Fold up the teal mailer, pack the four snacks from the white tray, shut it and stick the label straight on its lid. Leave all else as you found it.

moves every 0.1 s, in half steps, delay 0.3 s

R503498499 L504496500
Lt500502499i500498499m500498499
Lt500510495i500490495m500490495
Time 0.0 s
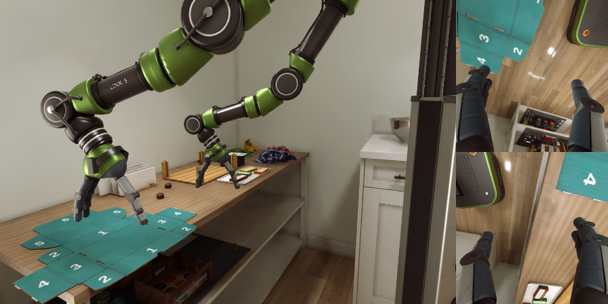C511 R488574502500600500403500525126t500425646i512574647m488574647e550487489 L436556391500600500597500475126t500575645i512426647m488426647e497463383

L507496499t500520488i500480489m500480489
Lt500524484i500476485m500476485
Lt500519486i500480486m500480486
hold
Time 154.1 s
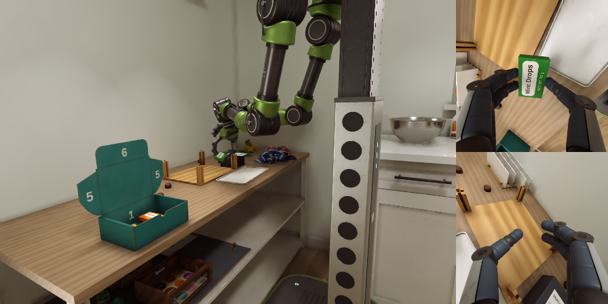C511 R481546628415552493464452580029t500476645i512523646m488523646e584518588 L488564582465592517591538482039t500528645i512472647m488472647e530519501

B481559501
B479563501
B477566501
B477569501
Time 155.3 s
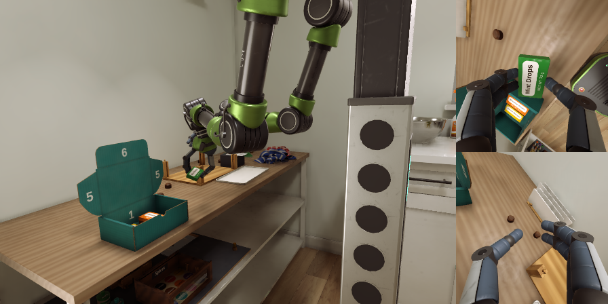C511 R457546545415552493464452580029t500476645i512523646m488523646e561518507 L465564499465592517591538483039t500528645i512472647m488472647e508518420

B483550501
B485544500
B487538500
B490531500
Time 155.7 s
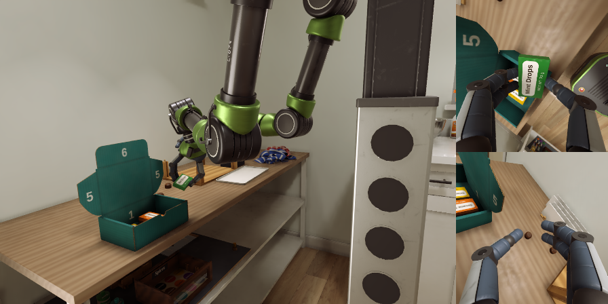C511 R450546522415552492464452580029t500476645i512523646m488523646e554518483 L458564476465592517591538483039t500528645i512472647m488472647e501518396

B492524501
B495516500
B497508500
hold
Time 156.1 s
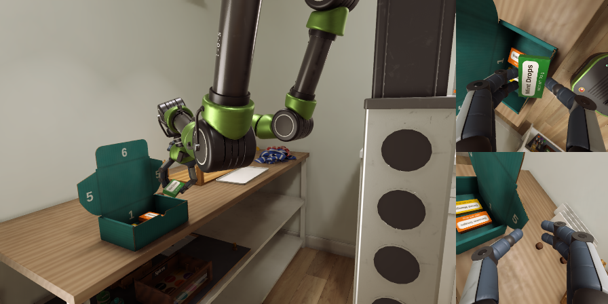C511 R447546510415552492464452579029t500476645i512523646m488523646e550518469 L455564464465592517591538483039t500528645i512472647m488472647e497518382

hold
hold
hold
hold
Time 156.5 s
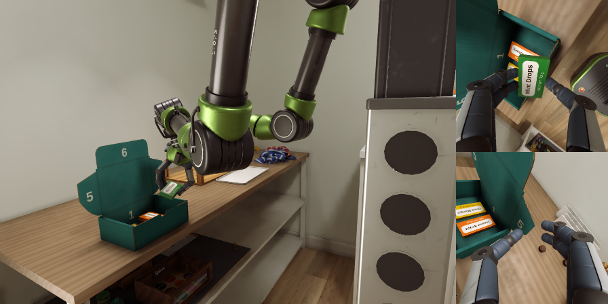C511 R447547509415552492464452580029t500476645i512523646m488523646e550518467 L454564463465592516591538483039t500528645i512472647m488472647e497518380

L493500495499504502500
L461516499501524509500
L425534503499548517500
L396548504498568525500
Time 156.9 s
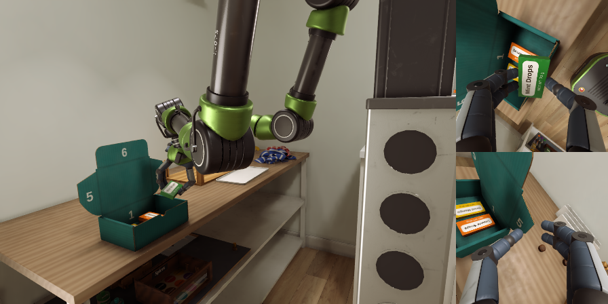C511 R447546508415552492464452580029t500476645i512523646m488523646e550518467 L454564463464592516591538482039t500528645i512472647m488472647e497518380

L386552502497576527500
L397546498494578526500
L414534492488578519500i500509498
L445518486479578513500
